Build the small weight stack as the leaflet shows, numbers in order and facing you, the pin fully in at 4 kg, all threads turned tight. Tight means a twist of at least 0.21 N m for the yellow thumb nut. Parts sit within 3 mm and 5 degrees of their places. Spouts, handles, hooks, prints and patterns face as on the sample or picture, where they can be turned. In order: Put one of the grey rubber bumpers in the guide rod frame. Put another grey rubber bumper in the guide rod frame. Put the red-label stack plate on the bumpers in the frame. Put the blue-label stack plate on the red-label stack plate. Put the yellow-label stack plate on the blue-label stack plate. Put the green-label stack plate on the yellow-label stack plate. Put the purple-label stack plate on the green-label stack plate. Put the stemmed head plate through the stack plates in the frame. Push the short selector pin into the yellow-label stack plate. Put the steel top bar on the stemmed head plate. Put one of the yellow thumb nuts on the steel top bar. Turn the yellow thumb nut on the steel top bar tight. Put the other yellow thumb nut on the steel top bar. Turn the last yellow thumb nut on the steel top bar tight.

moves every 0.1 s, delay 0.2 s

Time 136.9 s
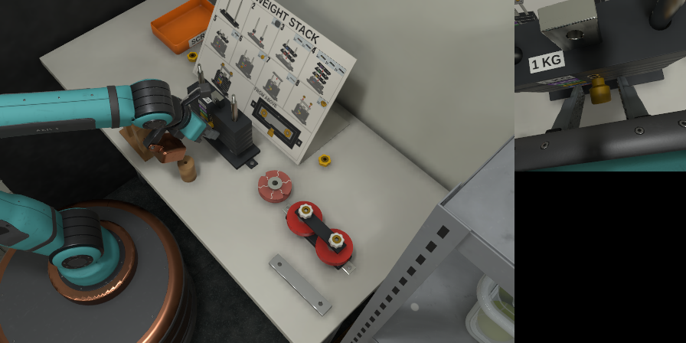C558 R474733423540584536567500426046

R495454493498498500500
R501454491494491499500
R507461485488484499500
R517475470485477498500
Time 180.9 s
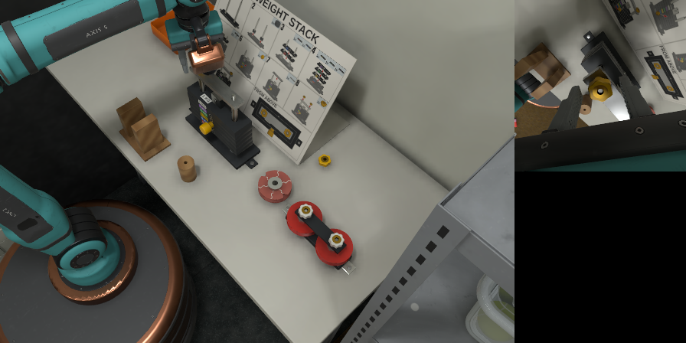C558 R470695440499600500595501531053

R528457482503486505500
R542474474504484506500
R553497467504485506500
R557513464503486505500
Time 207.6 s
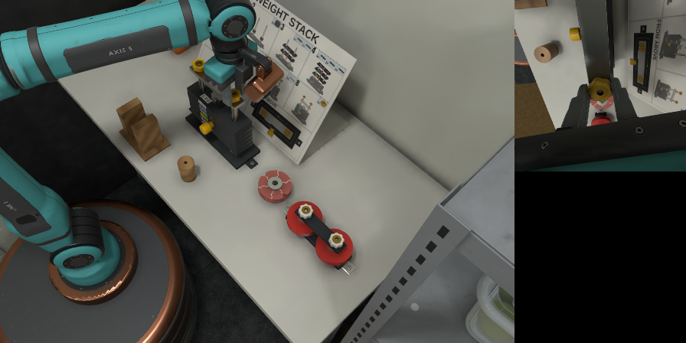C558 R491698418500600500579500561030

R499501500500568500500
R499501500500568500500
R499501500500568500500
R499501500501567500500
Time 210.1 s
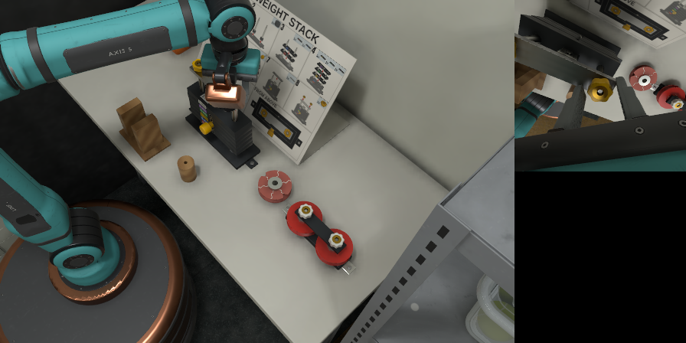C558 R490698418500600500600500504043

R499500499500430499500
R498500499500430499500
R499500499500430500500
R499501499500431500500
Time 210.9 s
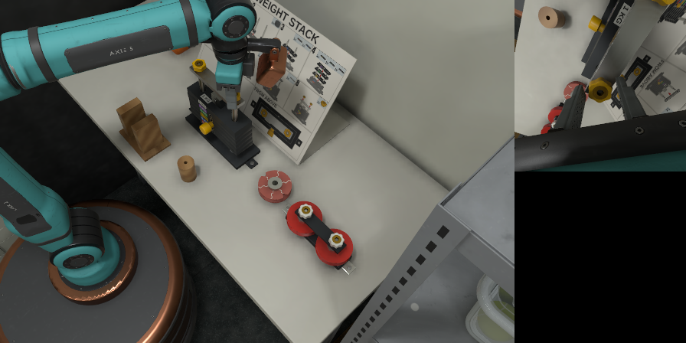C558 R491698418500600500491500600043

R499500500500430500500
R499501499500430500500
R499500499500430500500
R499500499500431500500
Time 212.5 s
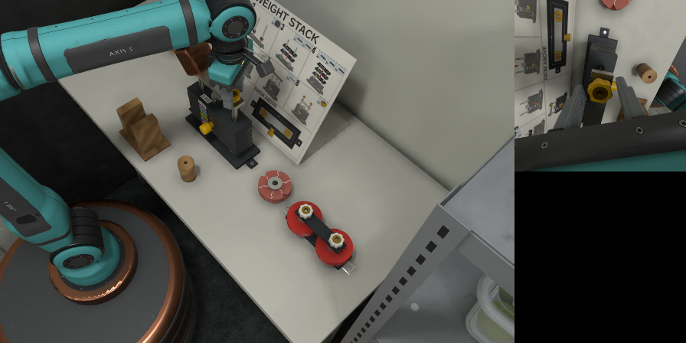C558 R491698418500600500460500409043

hold
hold
R499500499500508500500
R499500499500522500500
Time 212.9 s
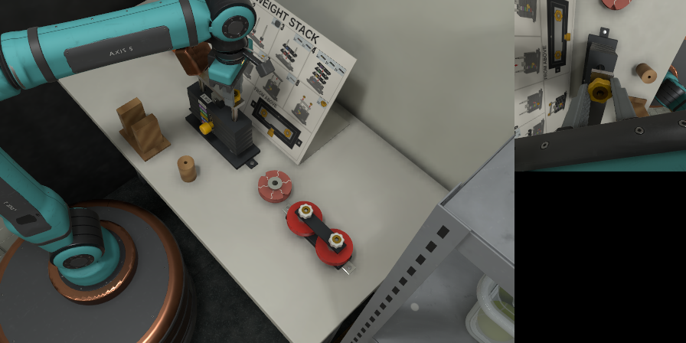C558 R490698418500600500460500409029

R499500499500539500500
R499500499500554500500
R499500499500563500500
R499500499500567500500
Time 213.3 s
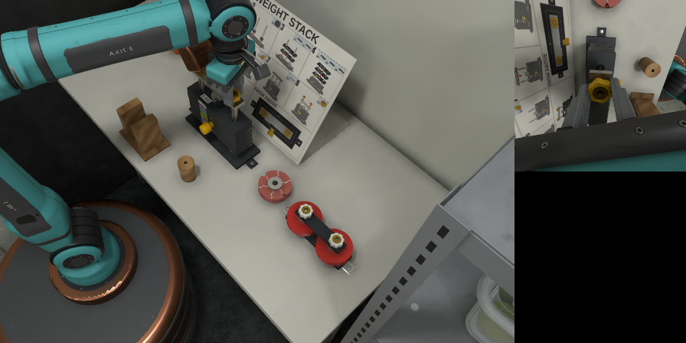C558 R490698418500600500436500423029

R499500499500568500500
R499500499500568500500
R499500499500569500500
R499500499500569500500
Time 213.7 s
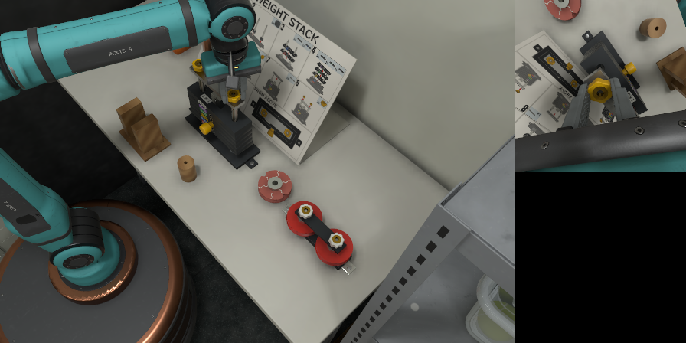C558 R490698418500600500401500490029

R499500499500569500500
R499500499500568501500
R499500499500568501500
R499500499500568501500
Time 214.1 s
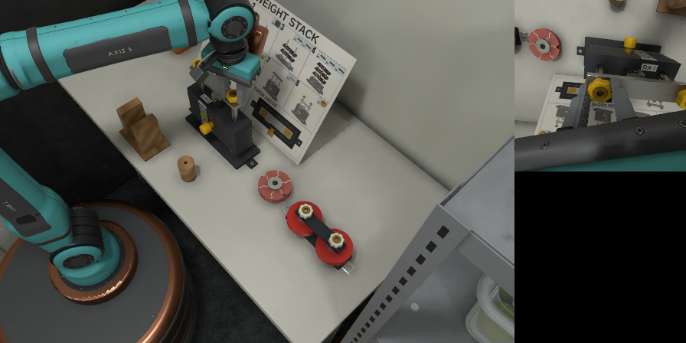C558 R490698418500600500424500565029

R499500499500569500500
R499500499500569500500
R499500499501569500500
R499500499501568500500
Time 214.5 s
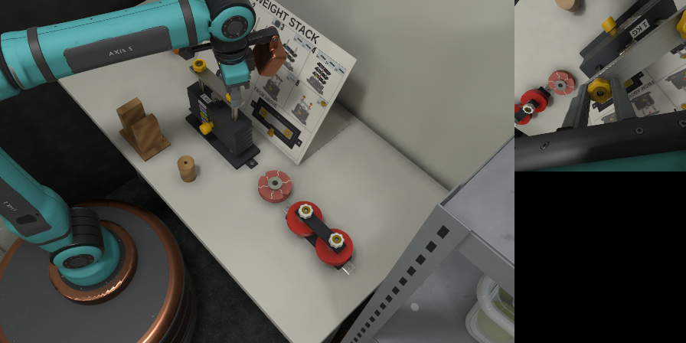C558 R490699418500600500493500600029

R499500499501568500500
R499501499500568500500
R499501499500569500500
R499501499500569500500
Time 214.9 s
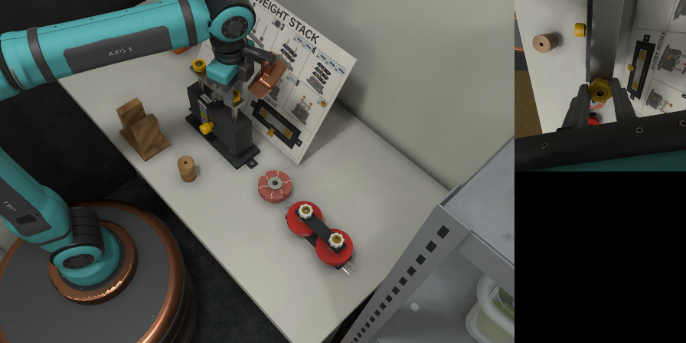C558 R490699418500600500567500574029

R499501499500562500500
R499500499500550500500
R499500499500539500500
R499500499500534500500
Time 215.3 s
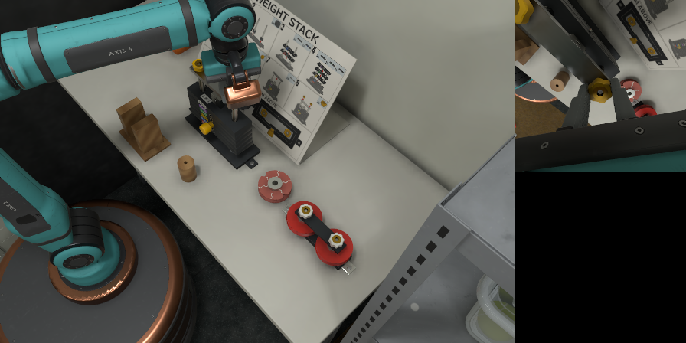C558 R490699418500600500600500507029

R499500499500532500500
R499500500500530500500
R499500500500524500500
hold
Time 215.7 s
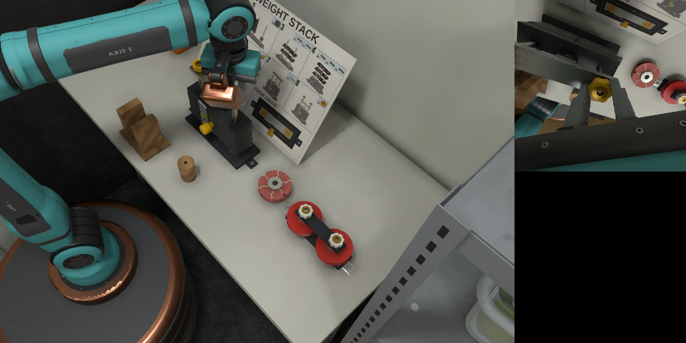C558 R490699418500600500594500467028

hold
hold
hold
R499500499501502500522
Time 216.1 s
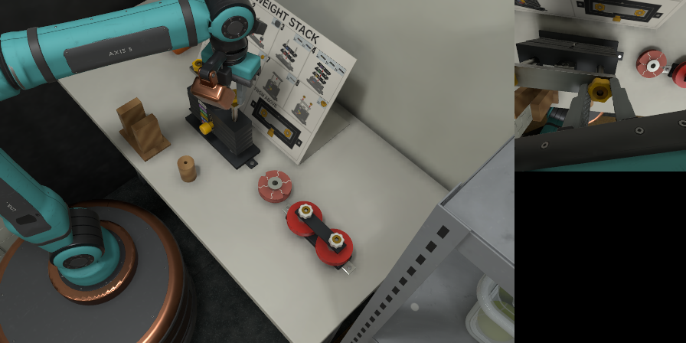C558 R490699418500600500588500453028

hold
hold
hold
hold
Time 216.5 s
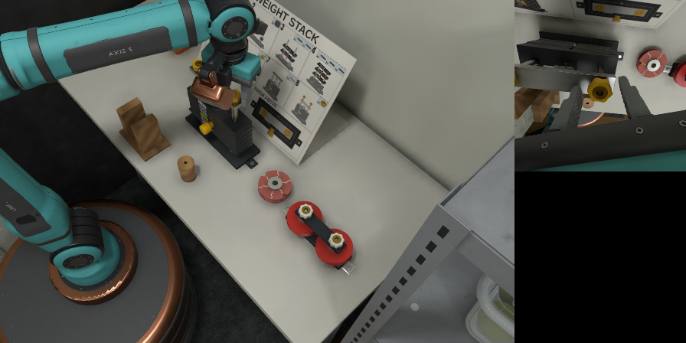C558 R490698418500600501588500452050

hold
R499491500
R499479500500500500540
R499463500500500500540
R498452499500500500540
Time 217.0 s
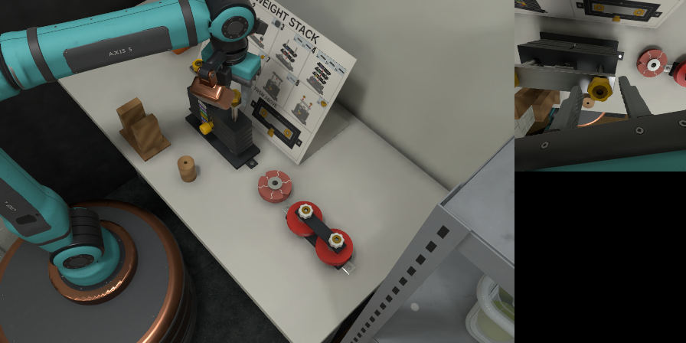C558 R491696418500600501588500452056

R498447499500500500532
R498448499
R499458499
R499469499
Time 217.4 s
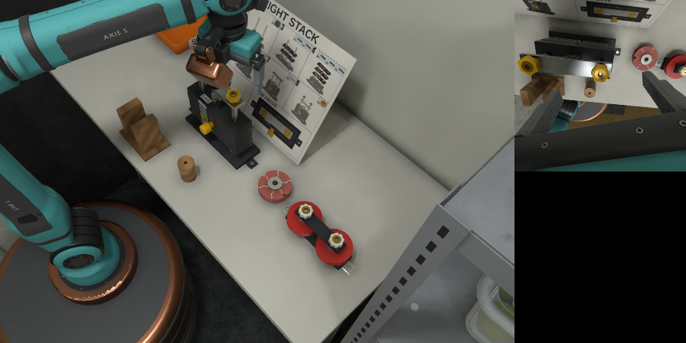C558 R490679418500600501587500452110

R499483499
hold
hold
hold
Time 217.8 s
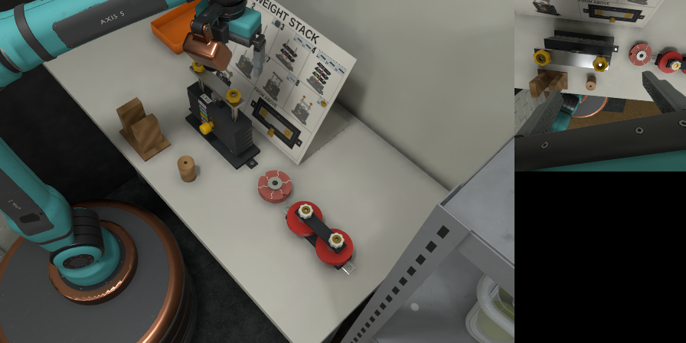C558 R491671418500600501587500452110

hold
hold
hold
hold
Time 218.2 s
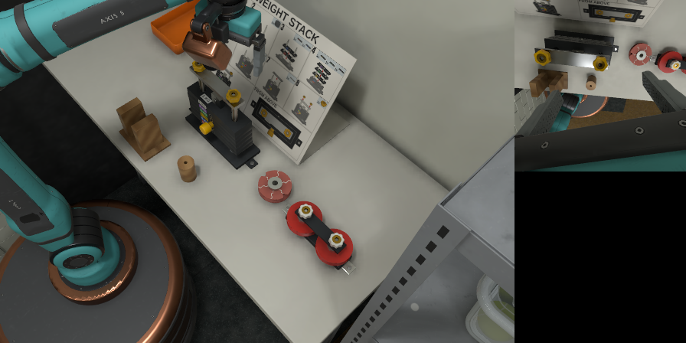C558 R491671418500600501587500452110

hold
hold
hold
hold
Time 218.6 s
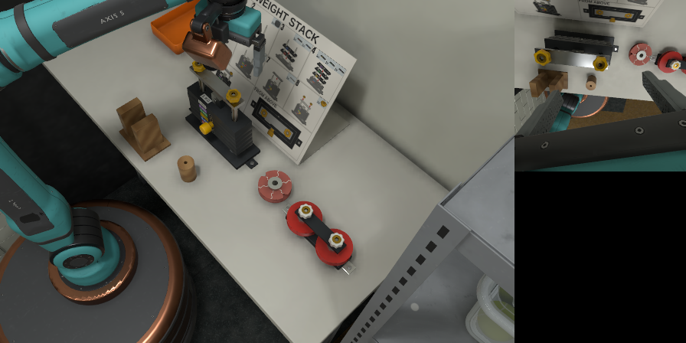C558 R490671418500600501587501452110

done
